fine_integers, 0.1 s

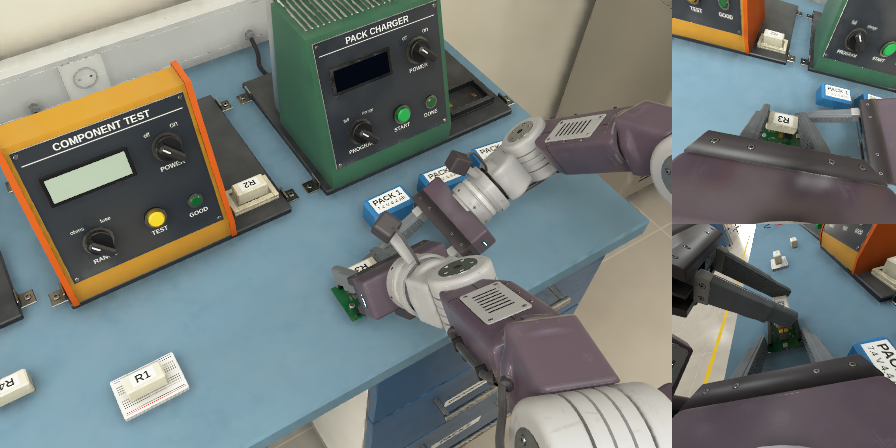R 458 59 19, 0 86 -52, 100 0 0, 59. L 470 98 58, 72 0 -69, 0 -100 0, 49. Camera 48 388 793, 53 -32 -78, -51 -86 0
45804,5877,1856,-15986,-15925,-9023,5862,46974,9763,5809,28890,-58,12326,4873

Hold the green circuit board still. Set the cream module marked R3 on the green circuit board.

45803,5893,1862,-15981,-15925,-9035,4876,46849,9437,5206,28755,12,12689,3882
